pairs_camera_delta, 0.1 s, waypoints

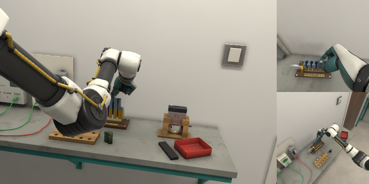R -99 12 973, -51 74 43, 40 -24 89, 3, tips 16 34 124, 17 57 126, 7 45 63, -10 43 56, -22 42 51. Base. Camera 441, 7 -95 -29

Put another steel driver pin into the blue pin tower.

position x=+0 y=-2 z=-1 grip=+1 thumb thumb_x=+0 thumb_y=-1 thumb_z=+0 index index_x=+0 index_y=+2 index_z=+0 middle middle_x=+0 middle_y=-1 middle_z=+0 ring ring_x=+0 ring_y=+0 ring_z=+0 little little_x=+1 little_y=+0 little_z=+0 | base forward=+0 left=+1 turn_left=+0.1
